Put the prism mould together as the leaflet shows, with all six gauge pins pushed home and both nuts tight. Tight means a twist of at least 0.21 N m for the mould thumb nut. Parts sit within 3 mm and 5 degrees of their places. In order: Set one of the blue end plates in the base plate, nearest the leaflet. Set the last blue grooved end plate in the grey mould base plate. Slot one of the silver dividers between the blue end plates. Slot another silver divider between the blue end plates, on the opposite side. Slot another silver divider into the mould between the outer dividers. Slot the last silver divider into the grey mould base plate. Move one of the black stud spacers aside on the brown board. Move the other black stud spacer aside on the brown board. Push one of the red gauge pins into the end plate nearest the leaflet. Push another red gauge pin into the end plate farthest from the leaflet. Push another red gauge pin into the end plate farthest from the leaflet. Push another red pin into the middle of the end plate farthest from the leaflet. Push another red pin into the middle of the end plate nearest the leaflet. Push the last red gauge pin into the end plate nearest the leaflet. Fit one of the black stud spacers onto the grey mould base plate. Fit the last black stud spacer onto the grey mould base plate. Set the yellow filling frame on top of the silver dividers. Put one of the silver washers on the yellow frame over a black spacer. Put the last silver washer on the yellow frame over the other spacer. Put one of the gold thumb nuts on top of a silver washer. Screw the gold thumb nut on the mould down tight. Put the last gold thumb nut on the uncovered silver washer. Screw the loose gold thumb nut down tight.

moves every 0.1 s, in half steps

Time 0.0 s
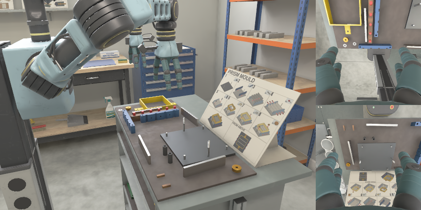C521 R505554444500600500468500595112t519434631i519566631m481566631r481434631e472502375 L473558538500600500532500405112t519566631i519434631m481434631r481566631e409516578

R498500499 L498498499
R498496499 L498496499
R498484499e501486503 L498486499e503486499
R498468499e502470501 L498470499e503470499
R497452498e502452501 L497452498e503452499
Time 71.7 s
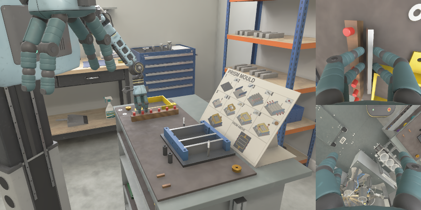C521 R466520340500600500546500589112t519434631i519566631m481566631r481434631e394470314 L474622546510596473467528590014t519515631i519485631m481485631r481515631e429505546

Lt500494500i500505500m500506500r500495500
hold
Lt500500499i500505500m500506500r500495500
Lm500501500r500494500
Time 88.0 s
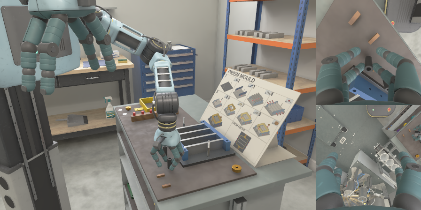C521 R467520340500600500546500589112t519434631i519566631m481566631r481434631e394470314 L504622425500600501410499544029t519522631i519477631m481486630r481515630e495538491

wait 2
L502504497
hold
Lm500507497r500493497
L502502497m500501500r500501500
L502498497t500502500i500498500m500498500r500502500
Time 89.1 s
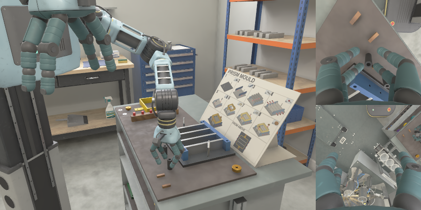C521 R467520340500600500546500589112t519434631i519566631m481566631r481434631e394470314 L504619425500600500410500545032t519524631i519476631m481483630r481518630e495537492

L495452558502480501500m500493500
L491468591500468500500m500494501r500505501
L488488610500460500500
L489510601500464500500
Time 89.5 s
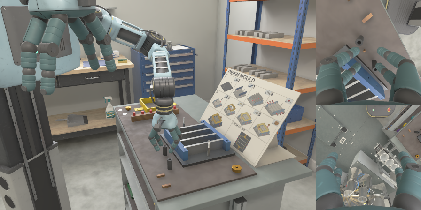C521 R467520340500600500546500589112t519434631i519566631m481566631r481434631e394470314 L502613439501600500404501529032t519524631i519476631m481476631r481523631e493532504

L492528575502474501500r500501500
L495532542502484501500
hold
hold
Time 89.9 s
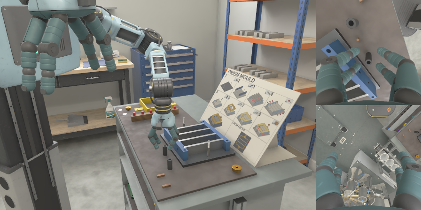C521 R467520340500600500546500589112t519434631i519566631m481566631r481434631e394470314 L501617447500600500402500520032t519524631i519476631m481476631r481524631e490531511

hold
hold
hold
L501516498t500498500i500503499m500504499r500496499
L501526498t500494499i500509498m500510498r500490498
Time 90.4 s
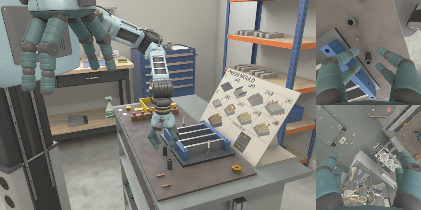C521 R467520340500600500546500589112t519434631i519566631m481566631r481434631e394470314 L501618447500600500402500520029t519523631i519477631m481478631r481522631e490531511

L501536498t500498499i500504499m500504499r500496499
L501534498t500501501i500499501m500498501r500502501
L501526498
hold
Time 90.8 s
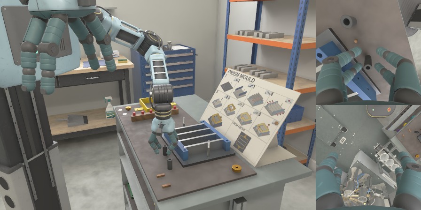C521 R467520340500600500546500589112t519434631i519566631m481566631r481434631e394470314 L501622447500600500402500520028t519523631i519479631m481479631r481521631e489533510

hold
Lm500499500
L502504497
hold
Lm500509500r500491500
Lm500513497r500487497
Lm500513497r500487497
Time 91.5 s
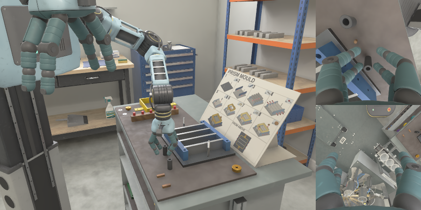C521 R467520340500600500546500589112t519434631i519566631m481566631r481434631e394470314 L501623447500600500402500520028t519523632i519478631m481484631r481516631e489533510

Lm500513496r500487496
Lm500514494r500486494
hold
hold
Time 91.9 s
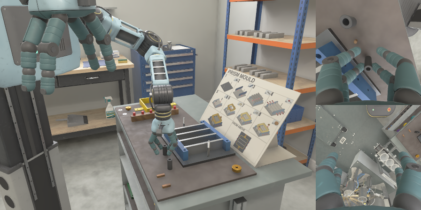C521 R467520340500600500546500589112t519434631i519566631m481566631r481434631e394470314 L501623447500600500402500520028t519523632i519478631m481486630r481514630e489533510

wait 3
L502484497
L500466500
L491456515
L474458538
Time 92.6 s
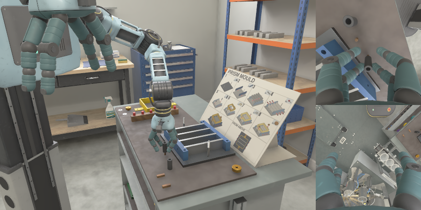C521 R467520340500600500546500589112t519434631i519566631m481566631r481434631e394470314 L501619447500600500402500520028t519523632i519478631m481486630r481514630e489531512

L454474575
L435490606
L425508623
L423518622
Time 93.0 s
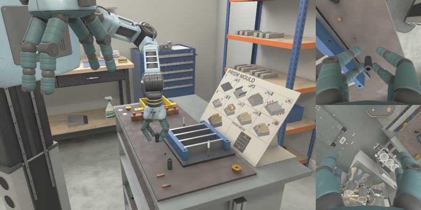C521 R467520340500600500546500589112t519434631i519566631m481566631r481434631e394470314 L492615462501600500402501520029t519523632i519478631m481486630r481514630e482523525

L438530598
L455538569
L475540536
L491534515
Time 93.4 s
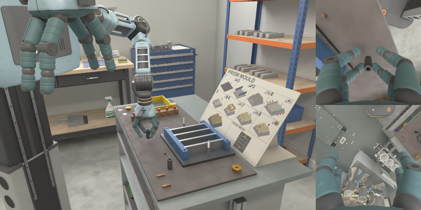C521 R466520340500600500546500589112t519434631i519566631m481566631r481434631e394470314 L483620476501600500402500520029t519523632i519478631m481486630r481514630e476518532

L498524503
hold
hold
hold
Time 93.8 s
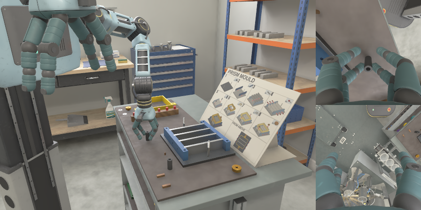C521 R467520340500600500546500589112t519434631i519566631m481566631r481434631e394470314 L483623477500600500402500520029t519523632i519478631m481486630r481514630e476519531

hold
L502500497m500507497r500493497
L502498497m500499500r500499500
L502492497t500502500i500498500m500498500r500502500
L502482497t500505500i500495500m500496500r500504500
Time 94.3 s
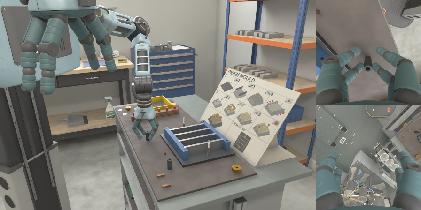C521 R467520340500600500546500589112t519434631i519566631m481566631r481434631e394470314 L483622477500600500402500520029t519523632i519478631m481484631r481515631e476518531

L505460496500496500500t500510500i500489500m500486500r500515500
L513442494500484500500t500520499i500479500m500474500r500527500
L533438488500456500500t500515500i500484500
L556448481500424500500m500485500
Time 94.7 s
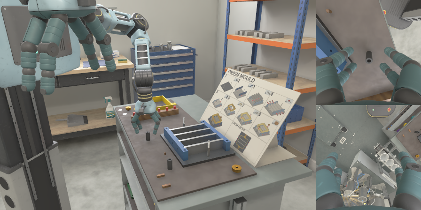C521 R466520340500600500546500589112t519434631i519566631m481566631r481434631e394470314 L485614477500600500401500512063t519541631i519461632m481464631r481536631e474514533

L576466476500398500500r500507500
L586480475500384500500
L589492473500378500500i500499500
L591496471500376500500t500500499
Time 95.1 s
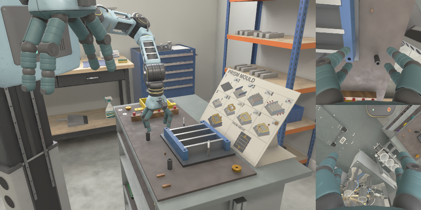C521 R467520340500600500546500589112t519434631i519566631m481566631r481434631e394470314 L497609473500600500411500455069t519543632i519458631m481458631r481543631e477515531

L592498472500376500500
L592498472500376500500e521506480
L591500474501376498500
L589500473501378498500
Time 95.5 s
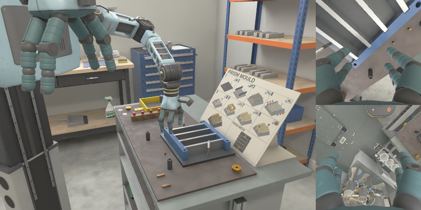C521 R466520340500600500546500589112t519434631i519566631m481566631r481434631e394470314 L511609470499600500460500409069t519543631i519458631m481457631r481543631e482519526

L584504474501384498500
L577510477501394498500
L561520481499418497500
L542528486499444497500
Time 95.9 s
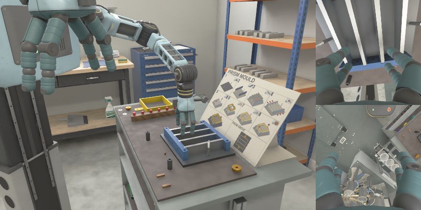C521 R467520340500600500546500589112t519434631i519566631m481566631r481434631e394470314 L524610466499600500518500402069t519543631i519458631m481457631r481543631e487523520

L522524490501468498500
L511516493501486498500
hold
L502504497
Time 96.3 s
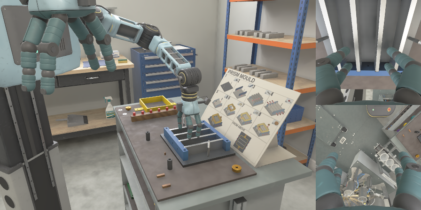C521 R467520340500600500546500589112t519434631i519566631m481566631r481434631e394470314 L527612466500600500532500405069t519543631i519458631m481457631r481543631e488525518

hold
hold
L501518498
L501536498
L498548499
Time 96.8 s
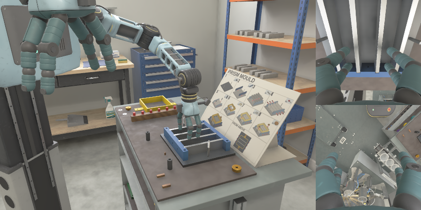C521 R466520340500600500546500589112t519434631i519566631m481566631r481434631e394470314 L527614466500600500531500405069t519543631i519458631m481457631r481543631e488526517

L498550499
L499536497498500499500
L501522498
hold
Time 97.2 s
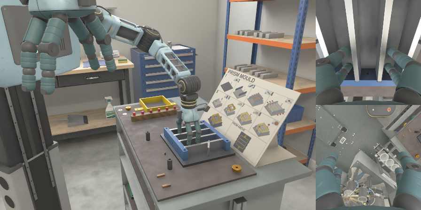C521 R467520340500600500546500589112t519434631i519566631m481566631r481434631e394470314 L526620466500600500532500405069t519543631i519458631m481457631r481543631e488528516

hold
hold
Lt500494500i500504500m500505500r500495500
hold
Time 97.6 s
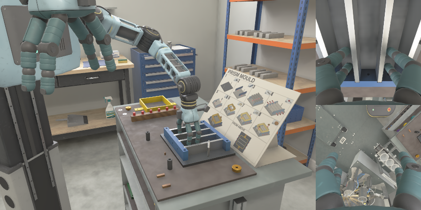C521 R467520340500600500546500589112t519434631i519566631m481566631r481434631e394470314 L526621466501600500531500405065t519540631i519459631m481459631r481541631e488528516

Lt500494500i500504500m500505500r500495500
Lt500495500i500505500m500505500r500495500
Lt500500501i500505500m500505500r500495500
Lt500501500i500505500r500495500
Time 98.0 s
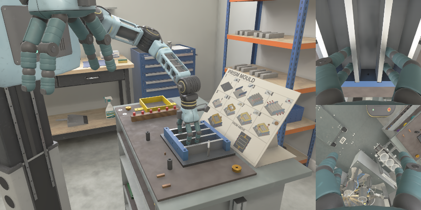C521 R467520340500600500546500589112t519434631i519566631m481566631r481434631e394470314 L527621466501600500531500405058t519537631i519463631m481463631r481537631e488528516

Lt500494499i500507499m500508499r500492499
Lt500482497i500524495m500524495r500476495
Lt500473493i500538487m500538487r500461487
Li500538487m500538487
Lt500479495i500532490m500533490r500467490
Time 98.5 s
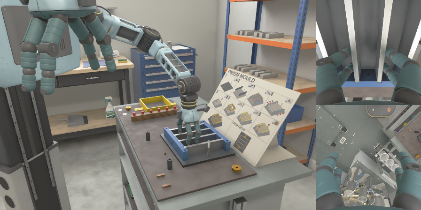C521 R467520340500600500546500589112t519434631i519566631m481566631r481434631e394470314 L527621466500600500531500405053t519535631i519465631m481465631r481535631e488528516

Lt500482497i500527493m500528493r500473493
Lt500485498i500524495m500524495r500477495
Lt500487498i500521496m500521496r500479496
Lt500487498i500519496m500520496r500480496
Lt500488498m500519496r500481496
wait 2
L498502496
L494502494
L490502494
L486502492
L482502491
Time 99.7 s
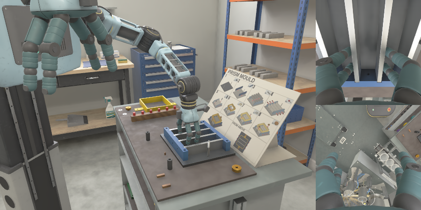C521 R467520340500600500546500589112t519434631i519566631m481566631r481434631e394470314 L526621466501600500532499405054t519535631i519465631m481465631r481535631e488528516

L479502489
L474502489501500503500
L472502488
L471502487
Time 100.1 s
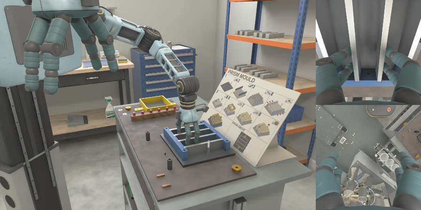C521 R467520341500600500546500589112t519434631i519566631m481566631r481434631e394470314 L525621466501600500532500405054t519535631i519465631m481465631r481535631e487528517

L471502487
L471502487
L471502487
L472502488
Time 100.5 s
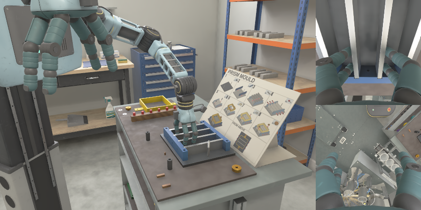C521 R467520340500600500546500589112t519434631i519566631m481566631r481434631e393470314 L523621465501600500532500405054t519535631i519465631m481465631r481535631e487528517

hold
hold
hold
hold
L494504494
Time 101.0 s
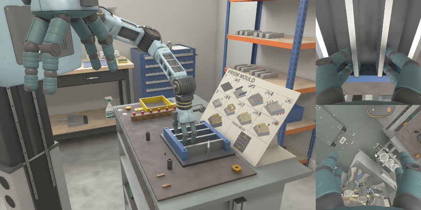C521 R467520340500600500546500589112t519434631i519566631m481566631r481434631e393470314 L522620464501600500532500405054t519535631i519465631m481465631r481535631e487528517

L502504497
L504502498
hold
hold
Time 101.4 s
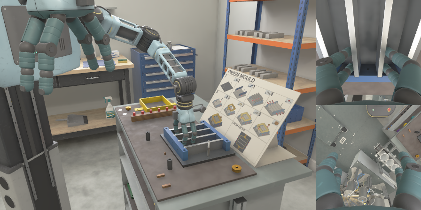C521 R466520340500600500546500589112t519434631i519566631m481566631r481434631e394470314 L522620465500600500532500405054t519535631i519465631m481465631r481535631e487528517

hold
Lt500490499i500515498m500515498r500485498
L502498497t500497500i500505500m500505500r500495500
L502492497t500501500i500499500m500499500r500501500
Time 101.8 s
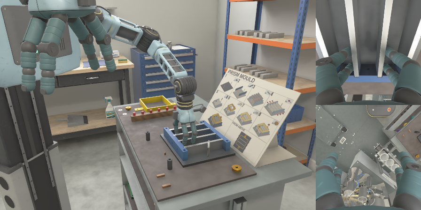C521 R466520340500600500546500589112t519434631i519566631m481566631r481434631e394470314 L523620465500600500532500405055t519536631i519464631m481464631r481536631e487528517

L502482497t500503500i500497500m500497500r500503500
L506462499t500505500i500495500m500495500r500505500
L513446501501500498500t500507500i500493500m500493500r500507500
L547444512501500494500i500495500m500495500
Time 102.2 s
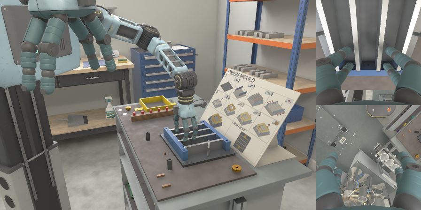C521 R466520340500600500546500589112t519434631i519566631m481566631r481434631e394470314 L524614465501600500532500405067t519542631i519459631m481459631r481541631e487526518

L586454525504500490500t500503500r500503500
L623472536506500487500
L649486545507500485500
L659496546506500483500
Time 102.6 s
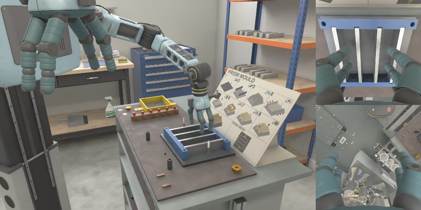C521 R467520340500600500546500589112t519434631i519566631m481566631r481434631e394470314 L542609471507600502532500405070t519543631i519457631m481457631r481543631e489524516

L658504548507500481500t499500500
L635518541506500483500
L603534531507500485500
L564546518
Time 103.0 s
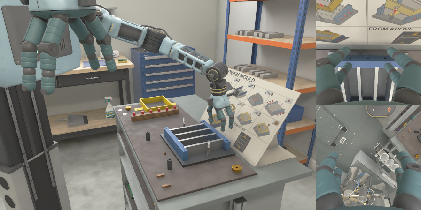C521 R467520340500600500546500589112t519434631i519566631m481566631r481434631e394470314 L563612478514599505532500405070t518543631i519457631m481457631r481543631e494528507

L532550508
L513538501
hold
hold
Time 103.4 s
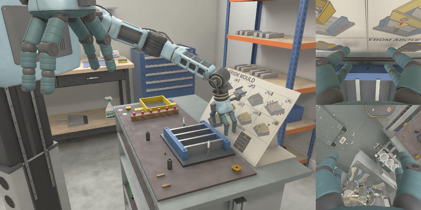C521 R467520340500600500546500589112t519434631i519566631m481566631r481434631e394470314 L566617479516599506532501405070t518543631i519457631m481457631r481543631e495531502

hold
hold
L502504497
L506504499
L510504499
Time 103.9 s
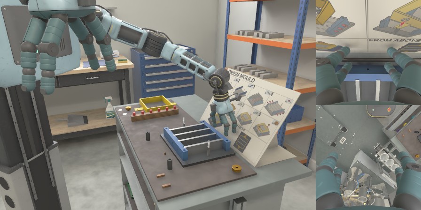C521 R467520340500600500546500589112t519434631i519566631m481566631r481434631e394470314 L566617479516598506532501405070t518543631i519457631m481457631r481543631e495531501

L513502501
L514502499
L515502502
L515504502
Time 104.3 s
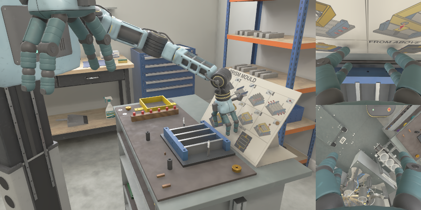C521 R466520340500600500546500589112t519434631i519566631m481566631r481434631e394470314 L568617480516598506532501405070t518543631i519457631m481457631r481543631e495531500

L517504503
L516504501
L516504501
L516504501
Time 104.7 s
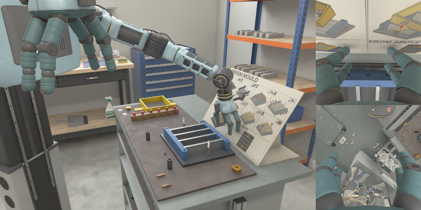C521 R467520340500600500546500589112t519434631i519566631m481566631r481434631e394470314 L570617480516598506532501405070t518543631i519457631m481457631r481543631e496532497

L515504502
L515502502
L515502502
L516502501t501499500
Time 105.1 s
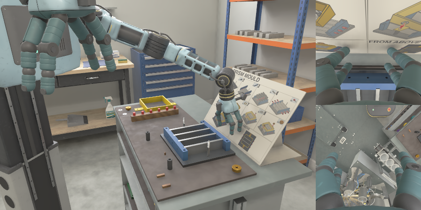C521 R467520340500600500546500589112t519434631i519566631m481566631r481434631e394470314 L572617481516599506532500405071t518543631i519457631m481457631r481543631e497532494

L518502502
L516504501
L516504501
L515504502
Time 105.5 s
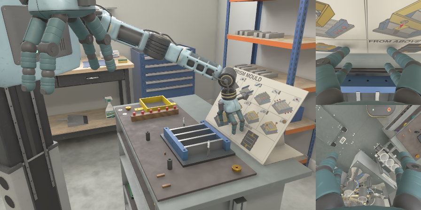C521 R467520340500600500546500589112t519434631i519566631m481566631r481434631e394470314 L575617482516598506532500405070t519543631i519457631m481457631r481543631e498532490

hold
hold
Lt499500500
L504502498500500500500
hold
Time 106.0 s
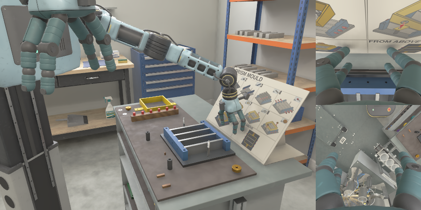C521 R467520340500600500546500589112t519434631i519566631m481566631r481434631e394470314 L576617482516598506532500405070t518543631i519457631m481457631r481543631e498532487

hold
L502504497
hold
L496494495t500488500i500512500m500512500r500489500
L485478491
L469464500502494501500t500488500i500512500m500512500r500489500
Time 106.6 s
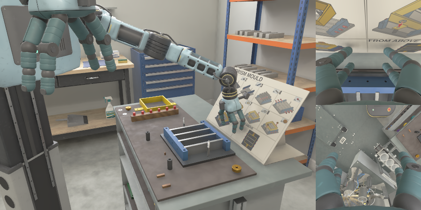C521 R467520340500600500546500589112t519434631i519566631m481566631r481434631e394470314 L575616482516598506532500405059t518537631i519462631m481462631r481538631e498532490

L458460519508482502500t500489500i500512500m500512500r500488500
L445466548516464505500t500497500i500505499m500505499r500495499
L431478575522446506500t500489497i500518495m500518495r500482495
L421490594528432508500t500498499i500504499m500504499r500496499
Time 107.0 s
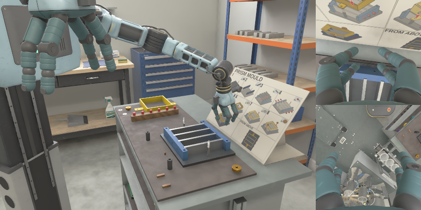C521 R466520340500600500546500589112t519434631i519566631m481566631r481434631e394470314 L569610486515598512542505409037t518526631i519473631m481474631r481527631e495527504

L415496607532426505500t500489497i500516495m500516495r500484495
L415498612536424503500t500503502i500497502m500497502r500503502e470474564
L412498613539424498500t500495499i500509498m500509498r500491498
L411498614541424495500t500504502i500493503m500493503r500506503
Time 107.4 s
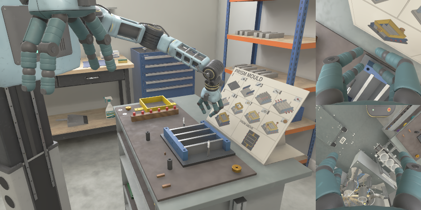C521 R467520340500600500546500589112t519434631i519566631m481566631r481434631e394470314 L553609506503594535576520439021t518520630i519483629m481484629r481517629e491524514

L411498614545426492500
L411500614547428489500r500507502
L411500614550430484500m500496501
L411500614550434479500
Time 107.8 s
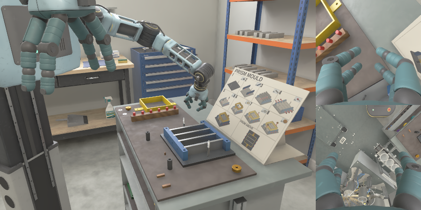C521 R466520340500600500546500589112t519434631i519566631m481566631r481434631e394470314 L539608525491583555595525479028t518522631i519478631m481479631r481522631e487522520

L411500614552436476500
L413502611553442474500
L419506605552446473500
L431514589545456476500
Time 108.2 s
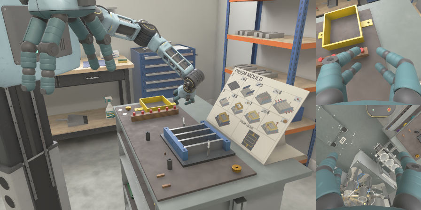C521 R466520340500600500546500589112t519434631i519566631m481566631r481434631e394470314 L525608543481567571598512516028t518522631i519478631m481478631r481522631e483522524

L450524566534468483500
L470526538521480489500
L485518517512490496500
hold
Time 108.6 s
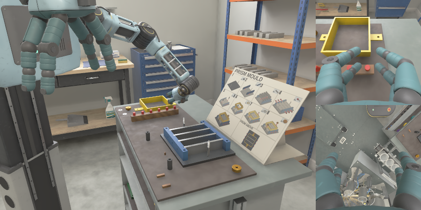C521 R467520340500600500546500589112t519434631i519566631m481566631r481434631e394470314 L518611552475558578595500531028t518522631i519478631m481478631r481522631e482525524

hold
L499502497
hold
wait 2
L499512497
